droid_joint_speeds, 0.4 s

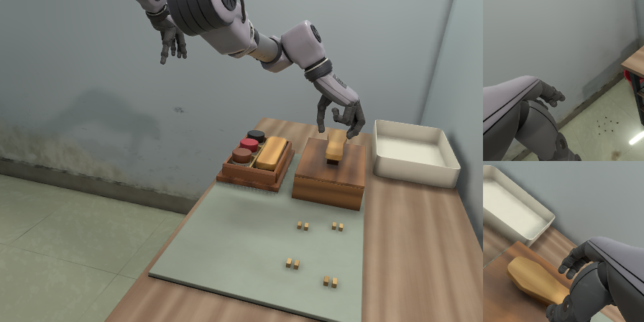R joints 10 21 61 -18 -67 89, 429 -559 149, 0 0 -100, 9 -100 0, 50, tips 15 14 125, 23 79 126, 5 80 126, -11 40 66, -27 37 60. L joints 29 -17 56 158 50 -168, 623 -12 218, 0 0 -100, -100 0 0, 96, tips 15 12 123, 26 -105 124, 5 -106 125, -16 -106 122, -40 -102 103. Torso joints 739. Base. Camera -520 -649 479, 86 29 -42, 35 -93 7

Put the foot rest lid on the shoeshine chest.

[0.01, 0.01, -0.04, 0.01, 0.04, 0.02, 0.47, 0.000, 0.000, 0.000, 0.000, 0.000, 0.000, 0.000, 0.000, 0.000, 0.000, 0.000, 0.000, 0.000, 0.000, 0.000, 0.00, 0.00, 0.00, 0.00, 0.00, 0.00, 0.00, 0.000, 0.000, 0.000, 0.000, 0.000, 0.000, 0.000, 0.000, 0.000, 0.000, 0.000, 0.000, 0.000, 0.000, 0.000, 0.000, 0.000, 0.000, 0.000]
